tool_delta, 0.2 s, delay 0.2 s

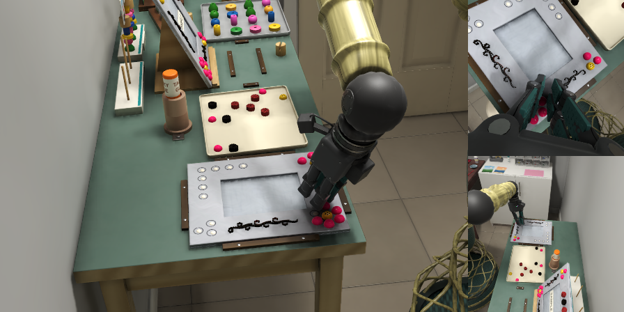R 101 651 794, -28 91 31, 74 0 67, 15. Camera 1510, -4 58 81, 100 6 0

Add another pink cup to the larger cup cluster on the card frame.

R499500503500500500515
